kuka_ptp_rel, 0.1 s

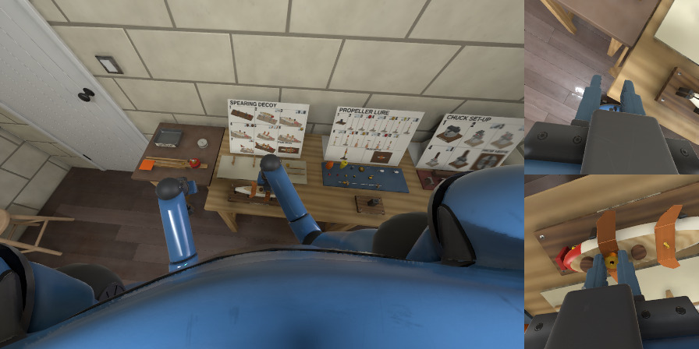R joints -19 4 103 0 -107 -142, 436 -91 95, 0 0 -100, 33 95 0, 18. L joints 6 -9 124 0 -91 0, 456 254 157, 42 4 -91, 10 -99 0, 28. Torso joints 775. Camera 95 -10 863, 48 -7 -87, -15 -99 0

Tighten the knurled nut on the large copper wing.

R: PTP_REL {A1 0.04, A2 0.04, A3 -0.08, A4 0.01, A5 0.02, A6 -0.03}
R: GRIP(0.0)
L: PTP_REL {A1 -0.03, A2 0.05, A3 -0.06, A4 -0.02, A5 -0.01, A6 0.03}
